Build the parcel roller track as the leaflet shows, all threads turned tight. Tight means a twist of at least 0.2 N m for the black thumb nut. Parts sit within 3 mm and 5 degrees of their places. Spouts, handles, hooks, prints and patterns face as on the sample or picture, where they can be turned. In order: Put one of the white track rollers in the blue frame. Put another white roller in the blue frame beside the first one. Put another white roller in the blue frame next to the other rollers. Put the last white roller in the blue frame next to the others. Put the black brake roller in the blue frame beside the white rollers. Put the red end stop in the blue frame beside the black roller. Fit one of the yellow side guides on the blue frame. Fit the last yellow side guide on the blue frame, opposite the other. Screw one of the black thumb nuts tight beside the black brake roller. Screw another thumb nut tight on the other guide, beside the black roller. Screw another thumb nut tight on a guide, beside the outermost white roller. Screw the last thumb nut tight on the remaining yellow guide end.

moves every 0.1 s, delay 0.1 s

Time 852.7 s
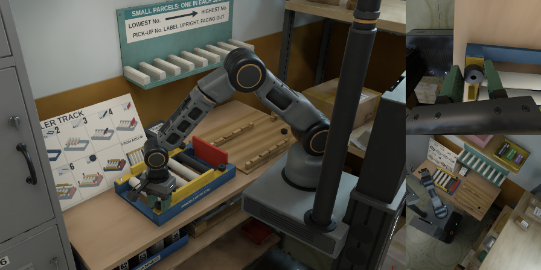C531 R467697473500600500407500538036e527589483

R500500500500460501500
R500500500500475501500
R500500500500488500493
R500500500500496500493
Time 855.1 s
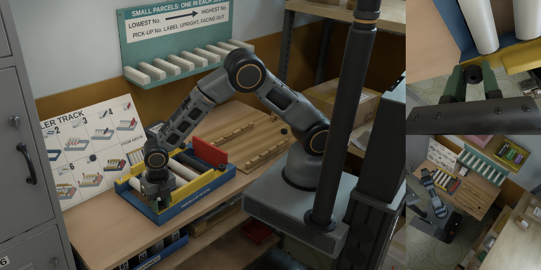C531 R467697473500600500588500548028e527589482

R500500500500554500500
R500500500500554500500
R500500500500555500500
R500500500500555500500
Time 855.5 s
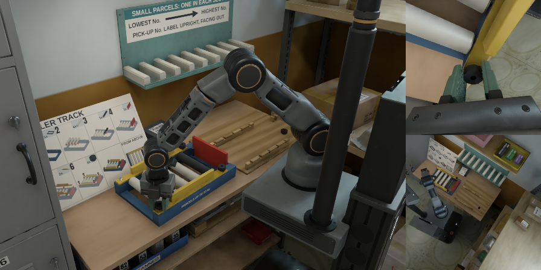C531 R467698473500600500596500473028e527589482

R500500500500555500500
R500500500500552500510
R500500500500540500508
R500500500500525500500
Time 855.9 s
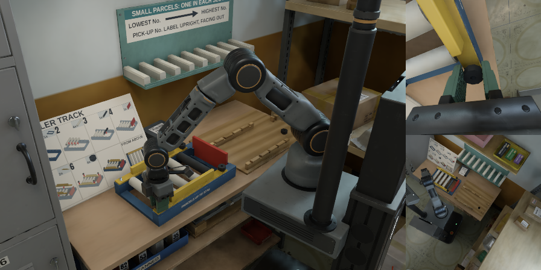C531 R467698473500600500551500414028e527589482

R500500500500511500500
hold
R500500501500500500500
hold
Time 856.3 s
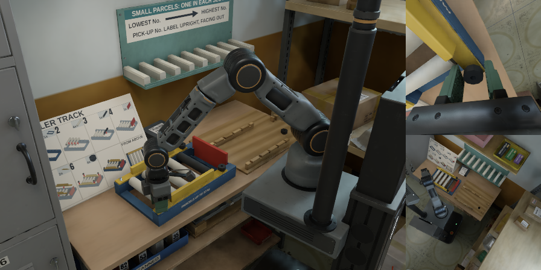C531 R467698473500600500537500407036e527589482

hold
hold
R501500500500478500500
R500500500500456500500
R500500500500446500500
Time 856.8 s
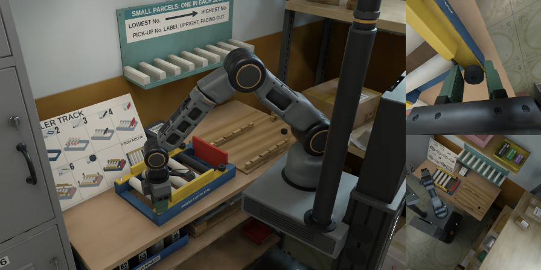C531 R467698473500600500547500412036e527589483

R500500500500445500500
R500499500500445500500
R500499500500445500500
R500500500500444500500
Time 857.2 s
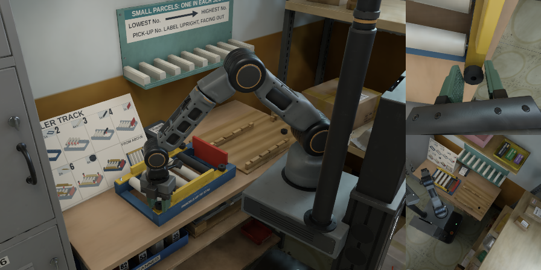C531 R467698473500600500596500471036e527589483

R500500500500444500500
R500500500500445500500
R500500500500445500500
R500500500500445500500
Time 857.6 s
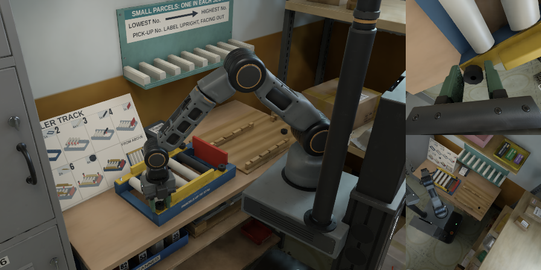C531 R467698473500600500588500548036e527589482

R500500500500445500500
R500500500500445500500
R500500500500445500500
R501500500500445500500
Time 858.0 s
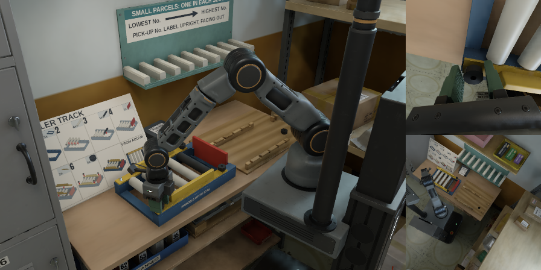C531 R467698473499600500527500596036e527589482

R501500500500445500500
R500499500500445500500
R500499500500444500500
R500500501500444500500
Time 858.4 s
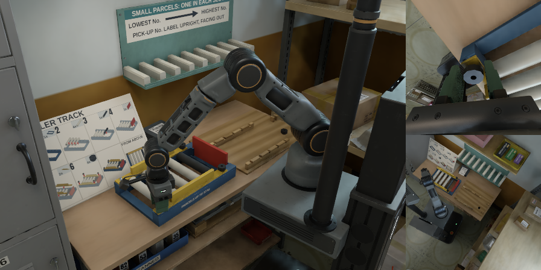C531 R467698473499600500450500587036e527588482

R500500501500445500500
R500500500501445500500
R500500500501447500493
R500500500500460500500
